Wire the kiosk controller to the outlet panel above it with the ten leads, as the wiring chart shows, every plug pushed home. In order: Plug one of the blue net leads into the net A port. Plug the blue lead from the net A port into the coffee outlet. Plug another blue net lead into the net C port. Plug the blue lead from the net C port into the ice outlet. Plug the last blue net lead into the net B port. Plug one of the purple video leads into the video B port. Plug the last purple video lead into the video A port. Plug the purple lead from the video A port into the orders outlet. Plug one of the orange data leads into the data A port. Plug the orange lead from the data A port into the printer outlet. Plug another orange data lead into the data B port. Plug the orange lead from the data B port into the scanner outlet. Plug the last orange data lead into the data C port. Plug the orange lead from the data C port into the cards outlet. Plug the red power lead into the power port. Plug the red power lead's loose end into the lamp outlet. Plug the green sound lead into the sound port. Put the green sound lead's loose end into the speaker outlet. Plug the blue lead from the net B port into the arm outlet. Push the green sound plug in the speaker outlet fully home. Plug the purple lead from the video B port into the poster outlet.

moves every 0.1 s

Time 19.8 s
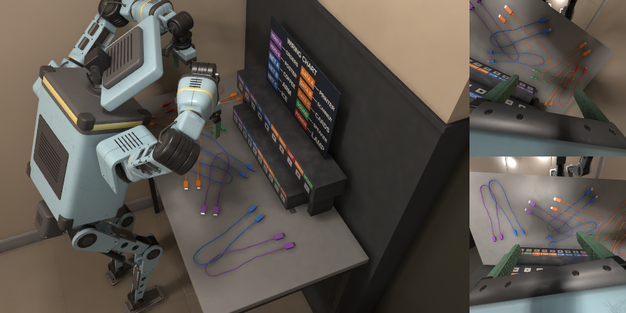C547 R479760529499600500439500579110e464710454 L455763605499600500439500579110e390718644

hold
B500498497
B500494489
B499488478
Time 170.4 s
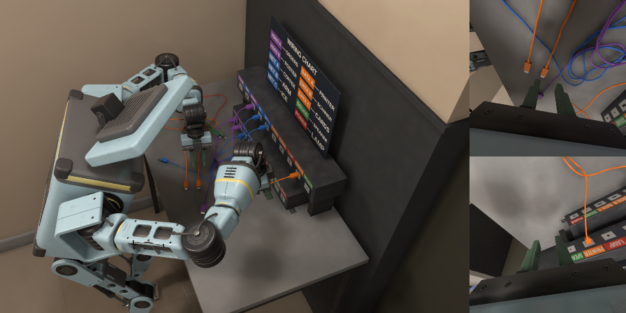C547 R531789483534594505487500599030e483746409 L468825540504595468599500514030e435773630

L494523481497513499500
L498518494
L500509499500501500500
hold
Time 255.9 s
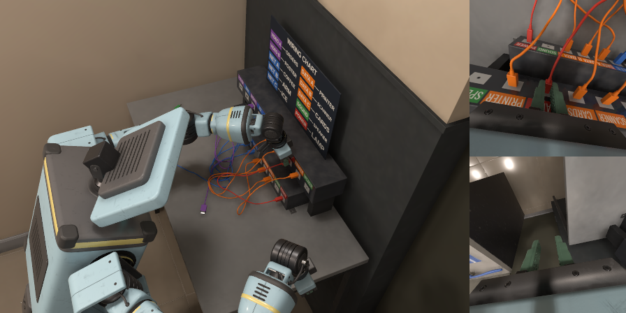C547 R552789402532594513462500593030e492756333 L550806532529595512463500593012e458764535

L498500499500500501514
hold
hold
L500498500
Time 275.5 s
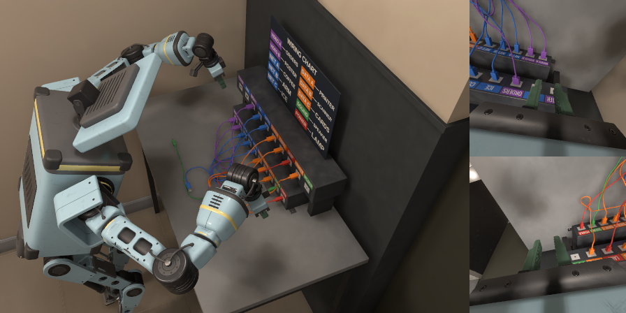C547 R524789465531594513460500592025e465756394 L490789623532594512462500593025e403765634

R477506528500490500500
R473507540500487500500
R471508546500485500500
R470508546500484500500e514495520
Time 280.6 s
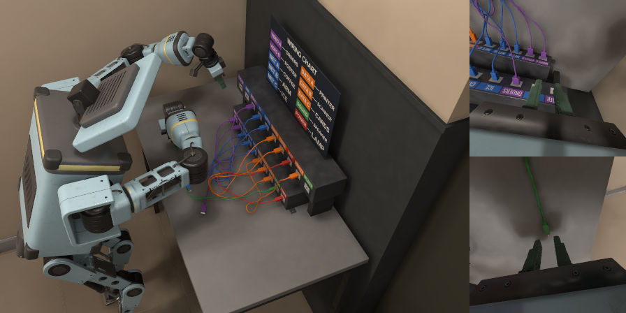C547 R438832590488594532406500465025e469774499 L490789623532594512462500593025e403765634

R500522502
R500522501
R499520501
R500516500
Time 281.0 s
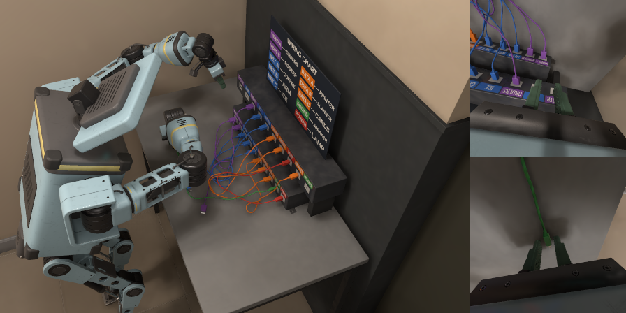C547 R438841591488594532407500464025e468778500 L490789623532594512462500593025e403765634

R500509500
hold
hold
R501501500500500500475
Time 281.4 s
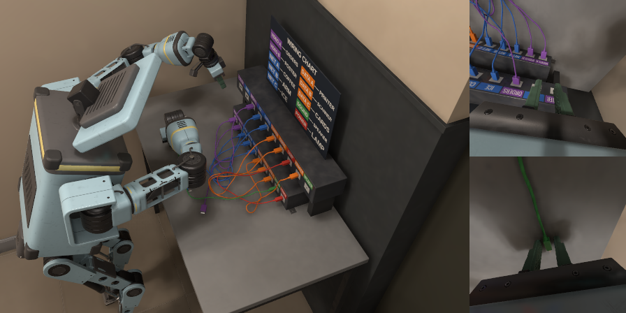C547 R438843591488594532407500464025e467779500 L490789623532594512462500593025e403765634

hold
R499501500
hold
hold
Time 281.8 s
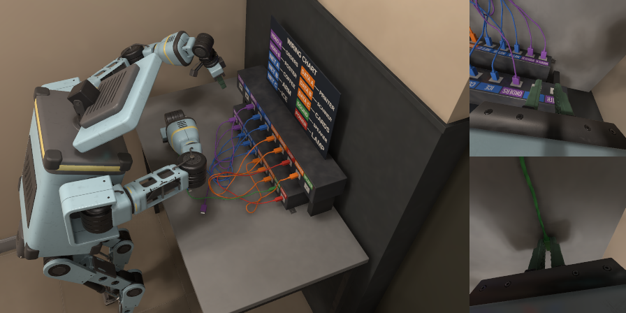C547 R438843591488594532407500464011e467779500 L490789623532594512462500593025e403765634

hold
R499489500
R500475499
R508463493500503500500e509477492
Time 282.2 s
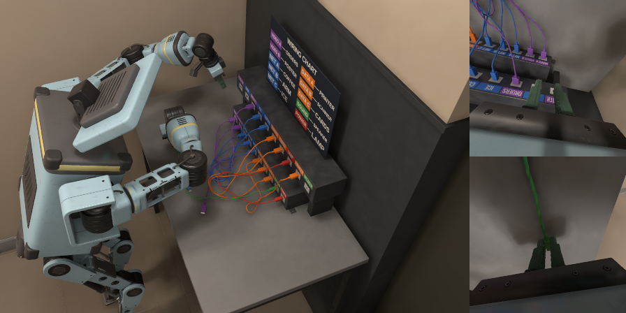C547 R438836590488594532406500465011e468777499 L490789623532594512462501593025e403765634

R517462484500507500500e515474482
R530471474499512500500e520479471
R538483467499516501500e522487464
R541490464500517501500e521491461
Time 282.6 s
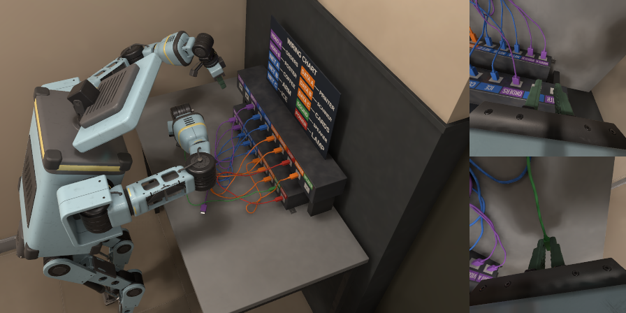C547 R452825578494594534401500484011e476768488 L490789623532594512462501593025e403765634

R542490462500517500500e519491458
R542490462499517500500e515491460
R542491463499518500500e512491461
R542491463499518500500e510492461
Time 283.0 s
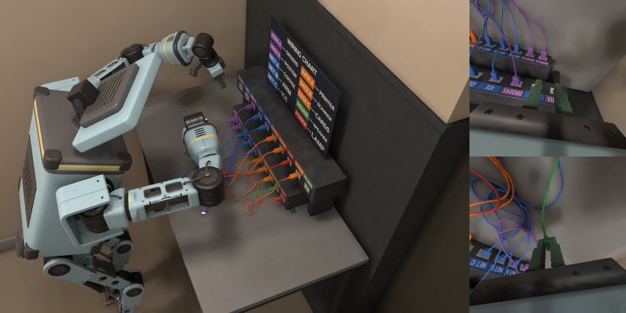C547 R470821562503594534401500511011e483764470 L490789623532594512462501593025e403765634

R541491463499517500500e508494461
R542490462499517500500e505492463
R542488463500517500500
R541488463500517501500
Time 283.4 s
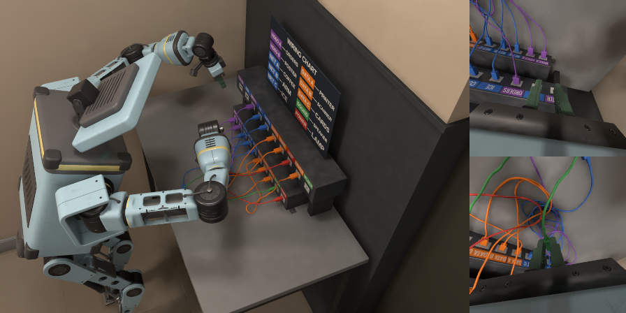C547 R489816546512594532407500536011e486761453 L490789623532594512462501593025e403764634

R541489463499517501500
R541487463499517500500
R541486463499517500500e497491471
R541486462500518500500e496490473
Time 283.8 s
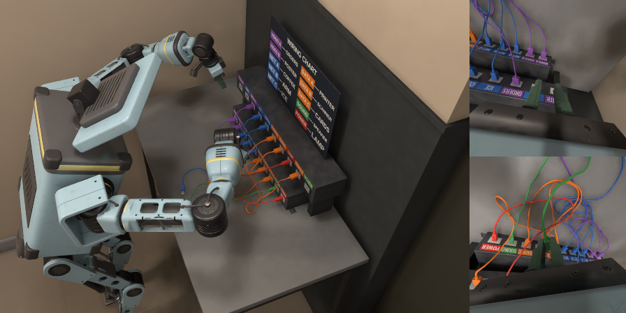C547 R507811529519595527419499559011e485759439 L490789623532594512462501593025e403765634

R541487462500518500500
R540488462499517500500
R540489462499517500500
R541490461500517500500
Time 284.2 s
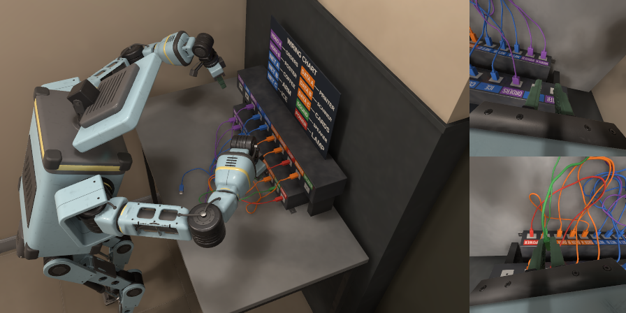C547 R525805513525595520438499578011e483757430 L490789623532594512462501593025e403765634

R541492461500518500500e496494487
R541496463500518500500
R541499468500516500500
R540504479499511500500
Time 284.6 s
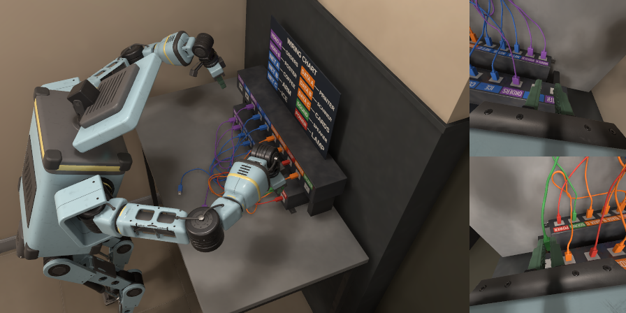C547 R543804498528595514459499591011e482756426 L490789623532594512462500593025e403765634

R538507493499507500500
R531507503
R523506507500501499500
R512504506
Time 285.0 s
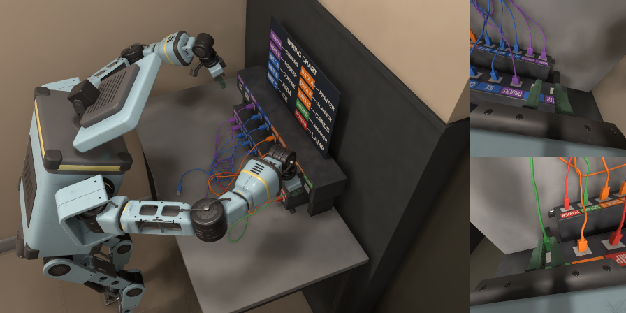C547 R555807498529595512463499593011e485759435 L490789623532594512462500593025e403765634

hold
hold
hold
hold
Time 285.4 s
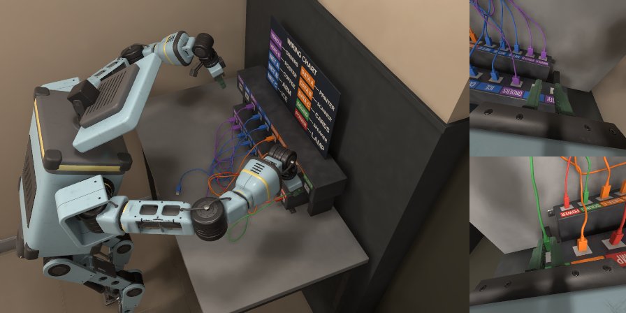C547 R555807499529595512463500593011e485759436 L490789623532594512462500593025e403765634

R503499502498500501500
R506498503497500503500
R506499504
R505500503
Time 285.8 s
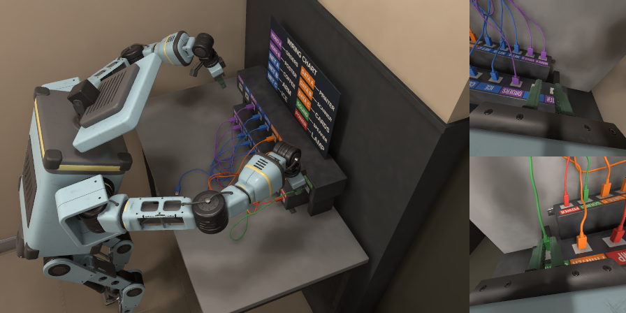C547 R557807500527596510463501593011e485759442 L490789623532594512462500593025e403765634

R506500502
R508499503
R510500505
R511500505
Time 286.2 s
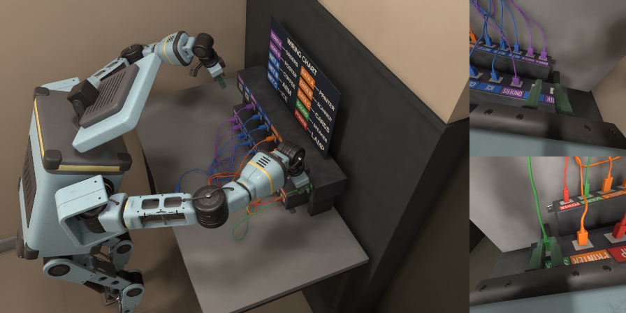C547 R560806501526596509463501593011e486759447 L490789623532594513462500593025e403765634

R510500504500500499500
R509500504
R509500504
hold
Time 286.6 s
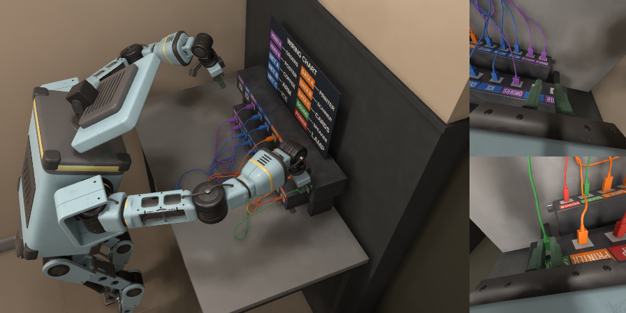C547 R561806501525597508463502593011e486759451 L490788622532594513462500593025e403765634

hold
R507500503
R506500503
R502500501
R498500500
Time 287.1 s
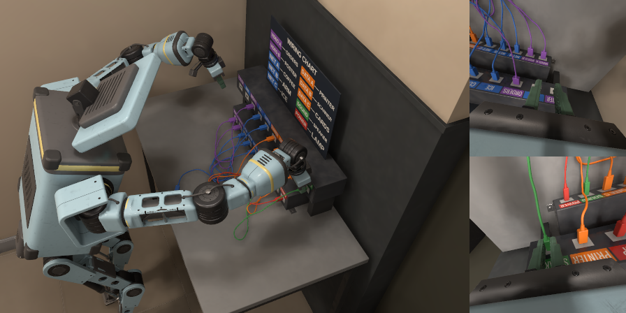C547 R561807501526596509463502593011e486759450 L490789623532594512462500593025e403765634

hold
R498499500
R498499500
hold
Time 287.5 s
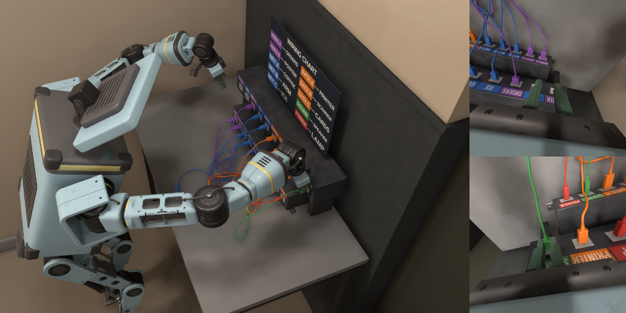C547 R561807501527596509463502593011e486759448 L491789623532594512462500593025e403765634

R498499500500500501514 L499500500500500500504
hold
hold
hold
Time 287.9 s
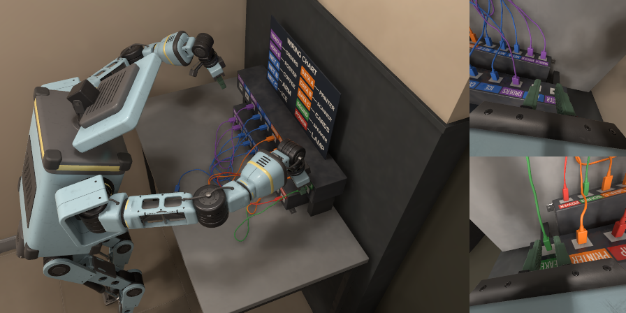C547 R560806501527596509463501593025e486759448 L490789623532594512462500593029e403765634

R500499499 L500501498500501500500
R498492499e499491498 L496504489500507500500
R494484498e499489494 L490508477500515500500
R485481494e498489481 L484513464500523500500
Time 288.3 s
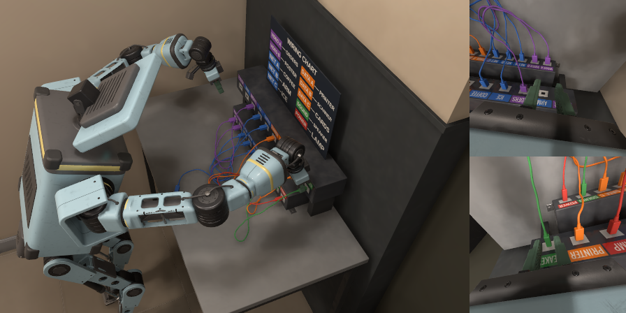C547 R559803501527596509463501593025e485757446 L488791618533594509473500596029e402766635

R478484490 L481517455500529500500
R478489490 L479519450500532500500
R483494493 L478520449500533500500
R491498497 L478520449500532500500
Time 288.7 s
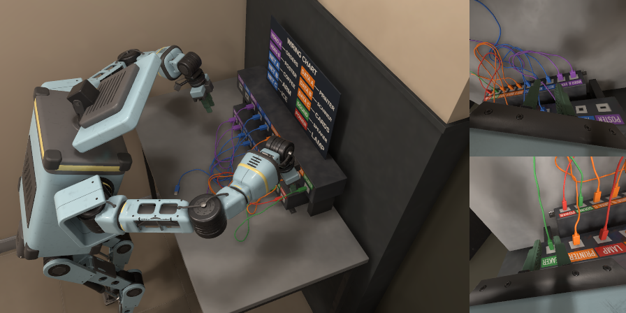C547 R550798497527596509463501593025e484754435 L478800594533594492524500597029e398773637

R497500499 L478519450500532500500
L477519449500533501500e504510497
L477519449500533500500e507509495
L476519450500533500500
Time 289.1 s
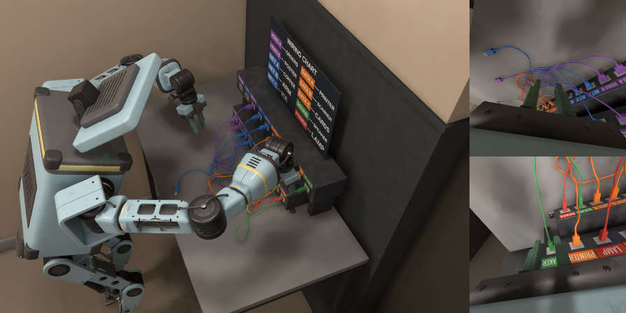C547 R550798497526596509463501593025e484754434 L468808572526594477568499574029e400778636

L476519450500533501500
L476519451500532501500
R500500500 L476520451500532500500
L475520451499532500500
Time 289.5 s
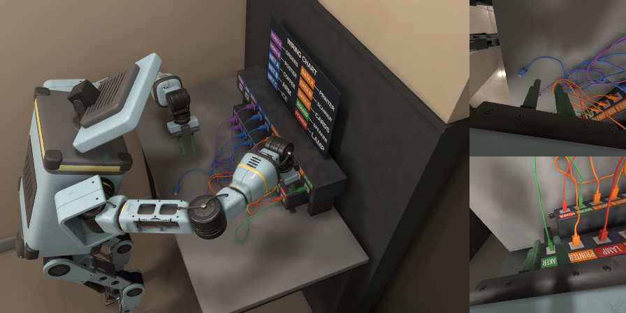C547 R550798497526596509463501593025e484754434 L457816551511594468594500533029e407784630

L476519452499532500500
L477521454500531500500
L479522459500527500500
L486524474500517500500
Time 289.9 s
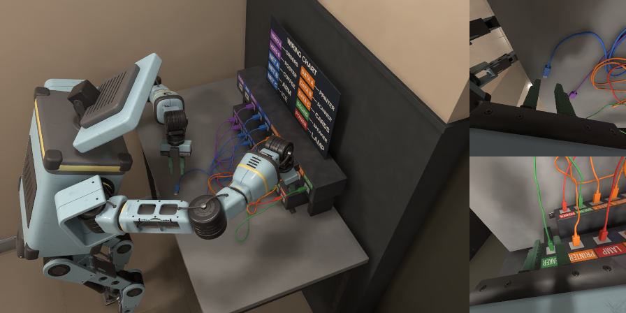C547 R550798497526596509463501593025e484754434 L447826532497594466600500490029e416790620

L494523488500508500500e503509492
L498514497
hold
L500500500500500500500
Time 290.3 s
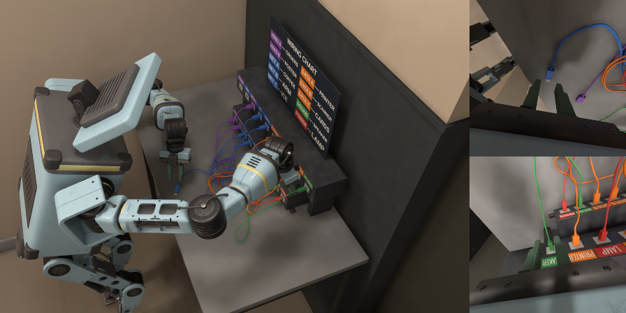C547 R550798497526596509463501593025e484754435 L446831530496594466599500487029e416793618

hold
L500501500
L501508499
L502516497500499500500
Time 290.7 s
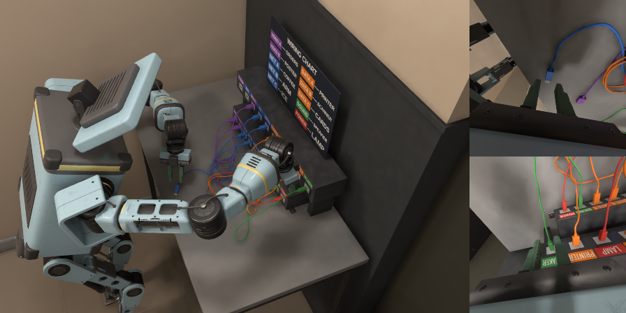C547 R550798497526596509463501593025e484754434 L447833530496594466599500486029e416793617

L502521496
L501523497500499500500
L500520499
L500516500
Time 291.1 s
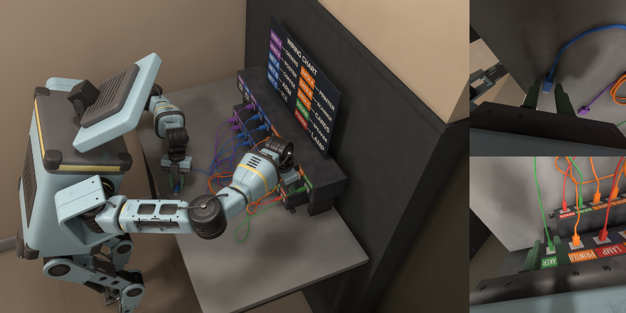C547 R550798497526596509463501593025e484754434 L447842529496594466599500488029e415798616

L500509500
hold
hold
L500501500500500500471
hold
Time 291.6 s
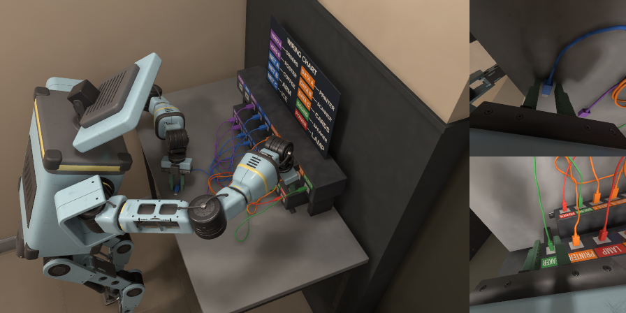C547 R550798497526596509463501593025e484754434 L447843529496594466599500487027e415799616

hold
hold
hold
hold
L500490500
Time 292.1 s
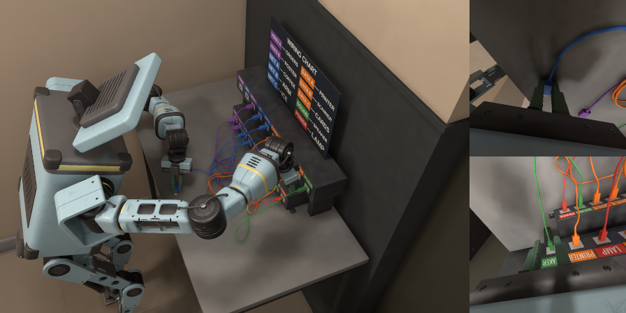C547 R550798497526596509463501593025e484754434 L447843529496594466599500487015e415799616

L500477501500499500500
L500464507500493500500
L499459515500486500500
L498467525500477500500
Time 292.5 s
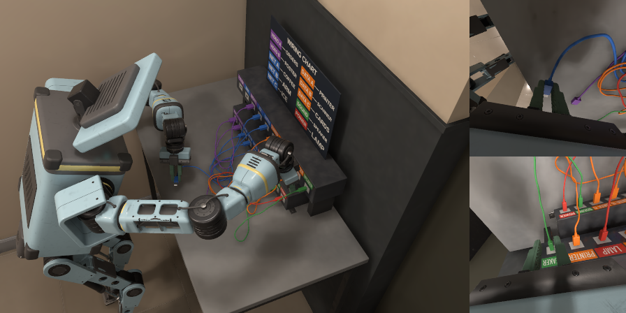C547 R550798497526596509463501593025e484754434 L447829532500594466600499498015e415793619

L499478535500469501500e477485528
L503484540500465501500
L506485543500464500500
L511486545500464500500
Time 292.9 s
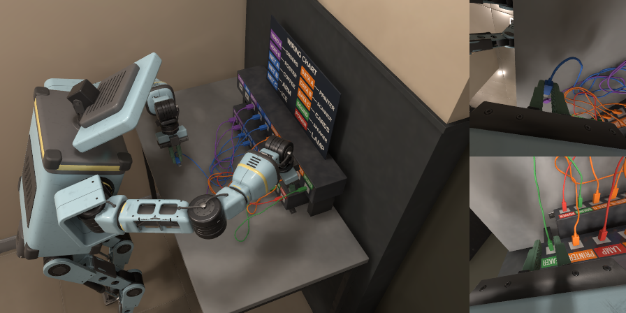C547 R550798497526596509463501593025e484754434 L448821549516594470588500547015e404788631

L516486547500465501500
L521486548501466501500
L525486548501468500500
L528488546500470500500
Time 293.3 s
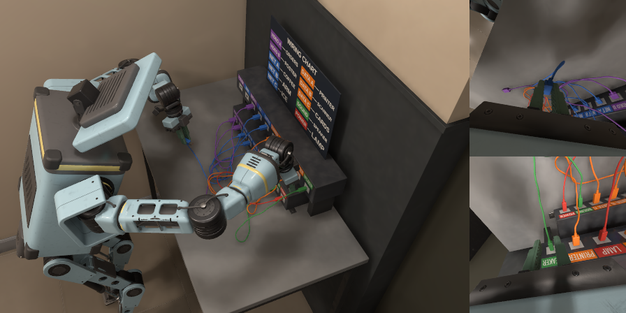C547 R550798497526596509463501593025e484754434 L457815570528594482553500584015e395783638

L530489545500472500500e496489504
L532489544501474500500
L533490544501475500500
L533490542500476500500
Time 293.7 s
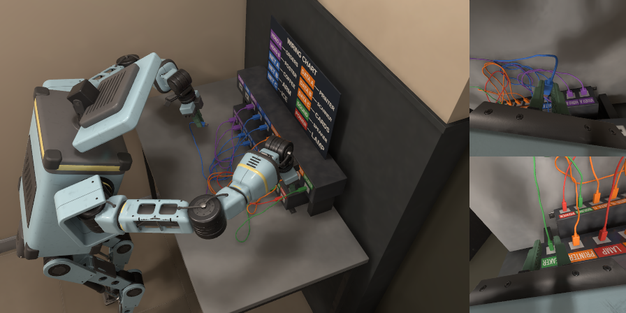C547 R550798497527596509463501593025e484754434 L471810589532595495516500599015e395779638

L534491542500477500500
L535491541501478500500
L535491540501479500500
L535492538500480500500e519489489
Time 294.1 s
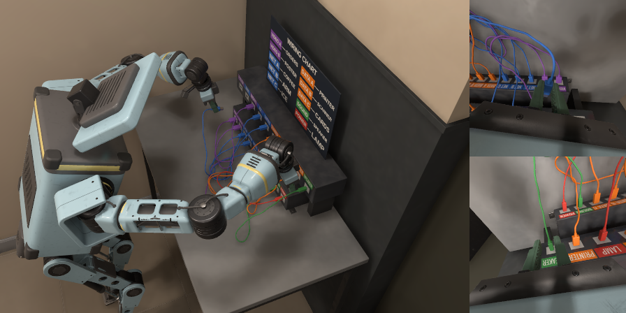C547 R550798497526596509463501593025e484754434 L486806607531595506482500598015e401776635

L535494535500482500500e521488486
L533499528501488500500
L531503520501494499500
L527506513
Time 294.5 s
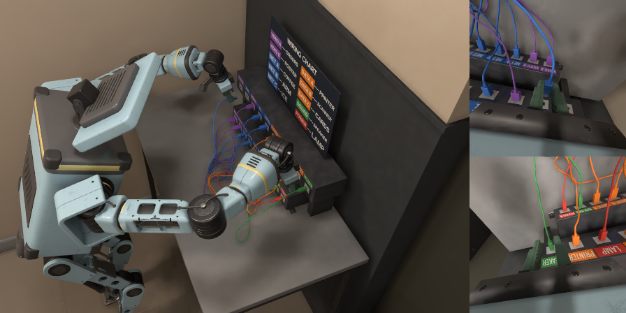C547 R550798497526596509463501593025e484754435 L500805620529595512463500593015e411773628

L521505508
L512503504
L504502500500500500500
hold
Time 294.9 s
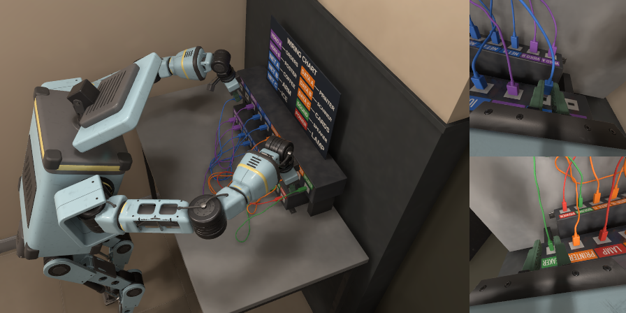C547 R550798497526596509463501593025e484754435 L506807622530595512462500593015e415772624

hold
L500500500
hold
L503500501
L508499504
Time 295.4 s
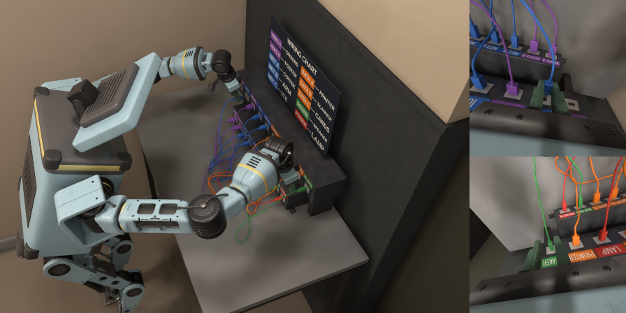C547 R550798497526596509463501593025e484754435 L506807622530595512462500593015e415772624

L511499505
L510500504501500500500
L510500503
L510500504
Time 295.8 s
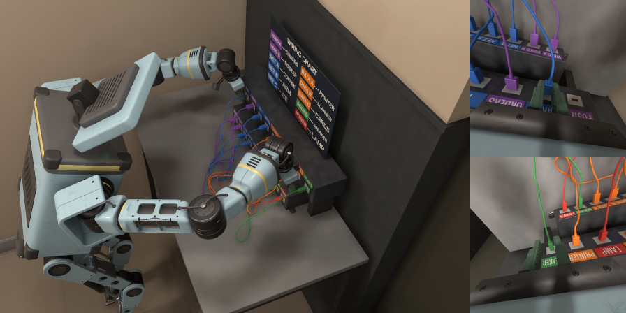C547 R550798497527596509463501593025e484754435 L511807624529595512462499593015e419771620

L510500504
L509500504
hold
hold
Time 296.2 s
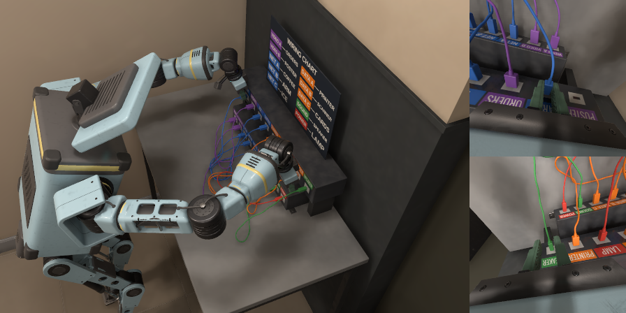C547 R550797497527596509463501593025e484754435 L512807625528595512462499593015e421770617

L505500502
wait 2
L501500501
L498500499
hold
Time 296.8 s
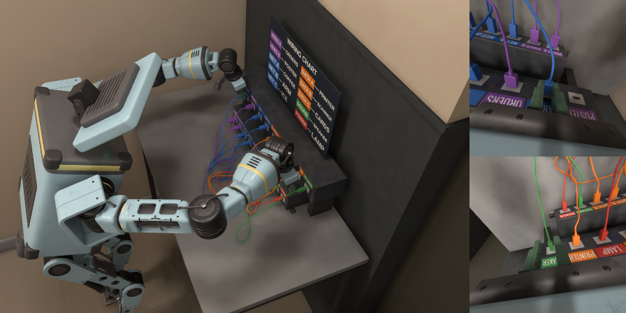C547 R550798497526596509463501593025e484754434 L512807625529595513462499593015e420770618

L498499499
hold
hold
L498499499500500501514
hold
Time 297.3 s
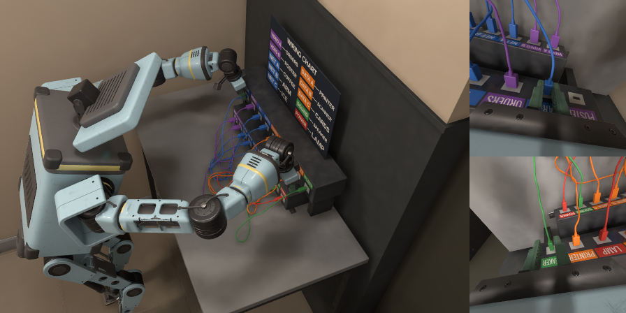C547 R550798497526596509463501593025e484754434 L512807625529595513462499593025e420770619

hold
hold
R502500501 L500499500
R511496504501499498500 L498492499
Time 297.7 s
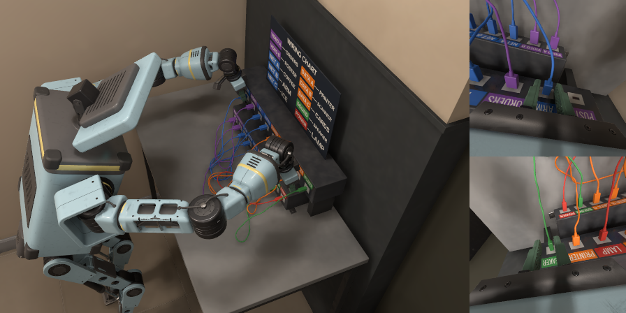C547 R550798497526596509463501593025e484754435 L512807625529595513462499593029e420770618

R521492507502499496500 L495484498
R524491508502500496500 L486481495
R522493508502500497500 L478484492e482497519
R513495505 L478489491e482498518
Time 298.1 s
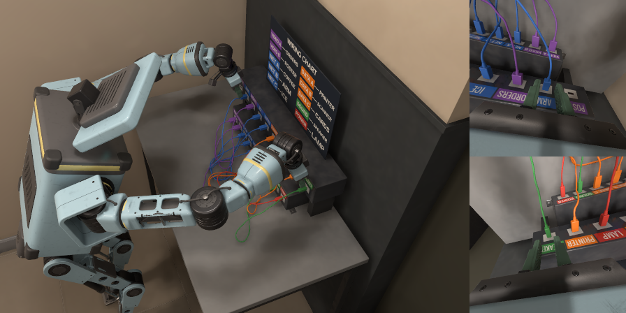C547 R560795500531594512462500593025e485754443 L506800623529595513462499593029e416768623

R504498502 L482494493499500500500
R501499500500500499500 L490498495
hold
hold
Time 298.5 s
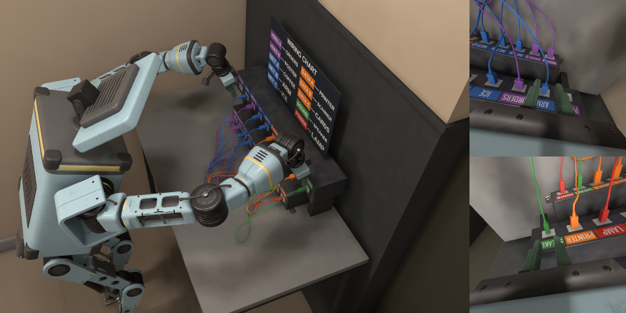C547 R561794501532594512462500593025e485754444 L501798620529595512462500593029e412768627

hold
R500508500
R501516501501500500500
R501522501
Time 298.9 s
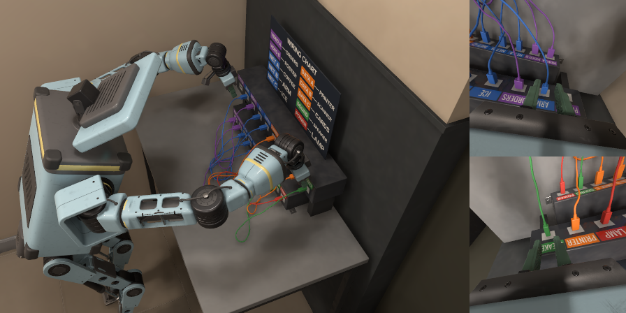C547 R561797501532594513462500593025e485755444 L501798620529595512462500593029e413768627

R501523501
R501520500e500506497
R500516500
R500507500
